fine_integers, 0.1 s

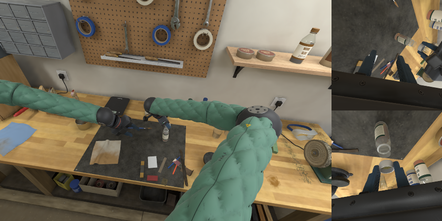R 860 -273 146, 25 -43 -87, 87 50 1, 30. L 755 -90 160, 32 -55 -77, 38 -67 64, 46. Camera 181 -298 850, 75 5 -66, 12 -99 7
86001,-27309,14639,13386,23026,-3516,3042,75504,-9016,15987,23787,6382,2327,4563

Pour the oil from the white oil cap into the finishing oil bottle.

86017,-27325,14649,13385,23028,-3522,2577,75507,-9008,15985,23787,6384,2324,4563
